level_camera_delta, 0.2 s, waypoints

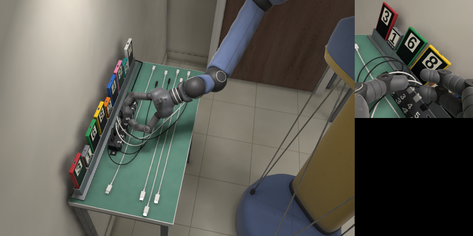R -137 962 733, -89 39 -23, -41 -46 79, 18, tips 0 -21 159, 15 19 160, -15 19 160. Base. Camera 1889, 3 79 61, 100 -4 0

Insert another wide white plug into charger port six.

R486489468531477499500t500500500i500500500m500500500 B500500500
